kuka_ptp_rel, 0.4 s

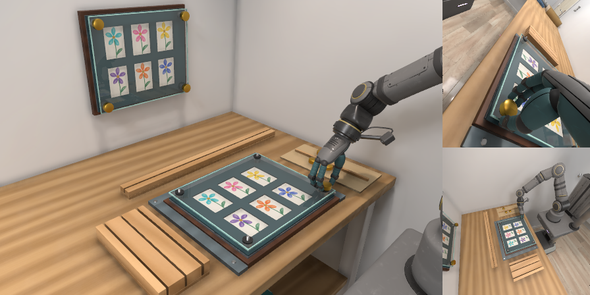R joints 87 33 60 117 10 56 -111, 367 -96 52, 1 0 -100, 24 97 0, 25, tips 13 19 105, 20 57 105, 5 55 105. Torso joints 532. Base. Camera 12 585 511, 64 -62 -45, -68 -73 2

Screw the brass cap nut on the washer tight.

PTP_REL {A1 -14.22, A2 9.47, A3 -0.43, A4 -12.44, A5 -18.44, A6 21.75, A7 -19.59}
GRIP(28.2)
SET_middle({middle_x 0.0, middle_y 3.0, middle_z 0.0})
